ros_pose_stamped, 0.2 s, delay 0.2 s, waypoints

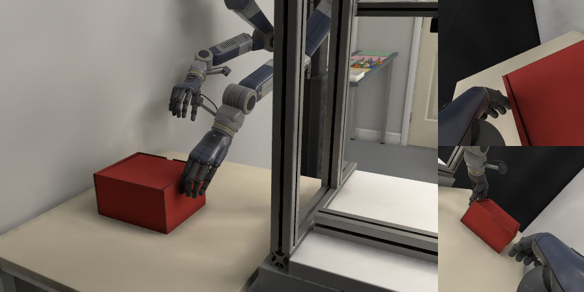R 311 -244 155, 38 7 -92, 91 16 39, 74, tips 15 2 124, 21 91 126, 4 92 125, -13 92 121, -27 92 108. L 627 -10 92, 5 -27 -96, -100 -7 -3, 79, tips 15 0 124, 21 -94 125, 4 -94 125, -12 -94 122, -27 -95 107. Base. Camera 1452 559 549, -81 -49 -34, -51 86 -3
right_pose: {position: {x: 0.3108, y: -0.2441, z: 0.1554}, orientation: {x: 0.629, y: 0.752, z: 0.152, w: 0.126}}
right_gripper: {position: 0.0740}
right_thumb: {thumb_x: 0.0145, thumb_y: 0.0024, thumb_z: 0.1244}
right_index: {index_x: 0.0212, index_y: 0.0912, index_z: 0.1258}
right_middle: {middle_x: 0.0038, middle_y: 0.0915, middle_z: 0.1251}
right_ring: {ring_x: -0.0127, ring_y: 0.0921, ring_z: 0.1211}
right_little: {little_x: -0.0271, little_y: 0.0920, little_z: 0.1082}
left_pose: {position: {x: 0.6272, y: -0.0103, z: 0.0923}, orientation: {x: 0.724, y: -0.676, z: 0.109, w: 0.082}}
left_gripper: {position: 0.0794}
left_thumb: {thumb_x: 0.0147, thumb_y: 0.0004, thumb_z: 0.1243}
left_index: {index_x: 0.0208, index_y: -0.0942, index_z: 0.1250}
left_middle: {middle_x: 0.0044, middle_y: -0.0939, middle_z: 0.1253}
left_ring: {ring_x: -0.0125, ring_y: -0.0945, ring_z: 0.1216}
left_little: {little_x: -0.0273, little_y: -0.0953, little_z: 0.1069}
base: {forward: 0.0000, left: 0.0000, turn_left: 0.000}

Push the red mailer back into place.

right_pose: {position: {x: 0.3109, y: -0.2445, z: 0.1560}, orientation: {x: 0.634, y: 0.747, z: 0.152, w: 0.127}}
right_gripper: {position: 0.0737}
right_thumb: {thumb_x: 0.0146, thumb_y: 0.0028, thumb_z: 0.1243}
right_index: {index_x: 0.0212, index_y: 0.0903, index_z: 0.1253}
right_middle: {middle_x: 0.0038, middle_y: 0.0909, middle_z: 0.1251}
right_ring: {ring_x: -0.0126, ring_y: 0.0915, ring_z: 0.1211}
right_little: {little_x: -0.0274, little_y: 0.0926, little_z: 0.1084}
left_pose: {position: {x: 0.6351, y: -0.0309, z: 0.0925}, orientation: {x: 0.724, y: -0.676, z: 0.110, w: 0.081}}
left_gripper: {position: 0.0805}
left_thumb: {thumb_x: 0.0152, thumb_y: 0.0014, thumb_z: 0.1244}
left_index: {index_x: 0.0209, index_y: -0.0941, index_z: 0.1255}
left_middle: {middle_x: 0.0044, middle_y: -0.0940, middle_z: 0.1253}
left_ring: {ring_x: -0.0124, ring_y: -0.0947, ring_z: 0.1216}
left_little: {little_x: -0.0280, little_y: -0.0962, little_z: 0.1064}
base: {forward: 0.0004, left: 0.0003, turn_left: 0.000}
